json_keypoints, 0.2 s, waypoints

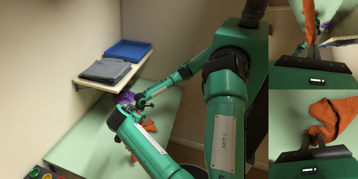R 520 -2 14, 1 0 -100, -79 61 -1, 28. L 382 318 410, 24 -80 -55, 96 12 24, 3. Base. Camera 63 836 953, 43 -71 -56, -85 -53 2
{"right": {"points": [519.3, -1.8, 134.4, 538.9, -17.0, 14.6, 500.9, 12.6, 14.3]}, "left": {"points": [353.7, 413.9, 476.6, 393.1, 319.4, 413.1, 371.1, 316.7, 407.6]}, "base": [0.0, 0.0, 0.000]}

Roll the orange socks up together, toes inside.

{"right": {"points": [518.8, -2.9, 130.6, 535.7, -16.5, 10.7, 502.2, 9.6, 10.5]}, "left": {"points": [353.3, 413.9, 476.2, 393.4, 319.2, 413.2, 369.9, 316.3, 407.3]}, "base": [-0.1, 0.0, 0.000]}
